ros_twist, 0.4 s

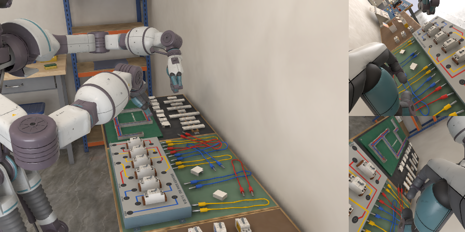R 547 171 276, 39 24 -89, -43 90 6, 11, tips 24 35 133, 26 80 135, 8 54 92. L 584 450 274, 3 -3 -100, -44 89 -4, 8, tips 24 -38 133, 26 -79 135, 8 -54 93. Base. Camera 1005 -1167 843, -24 89 -38, 97 24 -4

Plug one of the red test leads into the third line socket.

right_twist: {linear: {x: 0.108, y: 0.040, z: -0.164}, angular: {x: 0.02, y: 0.02, z: 0.00}}
right_gripper: {position: 0.012}
right_thumb: {thumb_x: 0.000, thumb_y: 0.000, thumb_z: 0.000}
right_index: {index_x: 0.000, index_y: 0.000, index_z: 0.000}
right_middle: {middle_x: 0.000, middle_y: 0.000, middle_z: 0.000}
left_twist: {linear: {x: 0.074, y: 0.012, z: -0.102}, angular: {x: 0.02, y: -0.28, z: -0.55}}
left_gripper: {position: 0.008}
left_thumb: {thumb_x: 0.000, thumb_y: 0.000, thumb_z: 0.000}
left_index: {index_x: 0.000, index_y: 0.000, index_z: 0.000}
left_middle: {middle_x: 0.000, middle_y: 0.000, middle_z: 0.000}
cmd_vel: {linear: {x: 0.001, y: 0.001}, angular: {z: 0.000}}
